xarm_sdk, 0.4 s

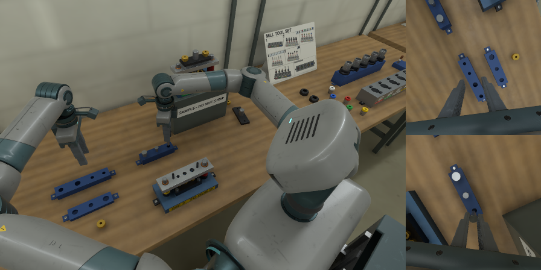R 629 -100 98, 0 0 -100, 69 -72 0, 19. L 680 219 178, 0 0 -100, -87 49 0, 41. Base. Camera 29 303 862, 48 -49 -72, -68 -73 5
right.set_servo_cartesian([629.3, -99.8, 98.4, 179.9, 0.0, 43.6])
right.set_gripper_position(123)
left.set_servo_cartesian([679.9, 218.8, 177.8, 179.9, 0.0, -119.5])
left.set_gripper_position(271)
base.move(0.0, 0.0, 0.0)

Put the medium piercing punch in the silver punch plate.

right.set_servo_cartesian([559.0, -75.1, 168.9, 179.9, 0.2, 43.6])
right.set_gripper_position(0)
left.set_servo_cartesian([679.6, 218.9, 178.0, 179.9, 0.0, -119.5])
